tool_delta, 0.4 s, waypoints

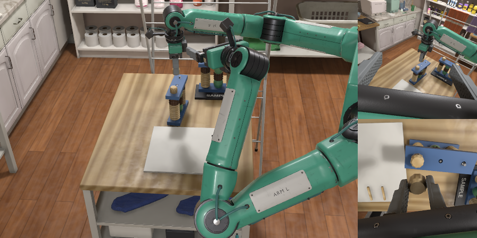R -40 891 1583, 0 100 0, -6 0 100, 28. L 65 599 1186, -41 20 89, 91 -2 42, 110. Base. Camera 1135, -2 58 82, 100 3 0

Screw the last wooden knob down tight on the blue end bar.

R497524496499500422489 L500500500500500500500 B500500500
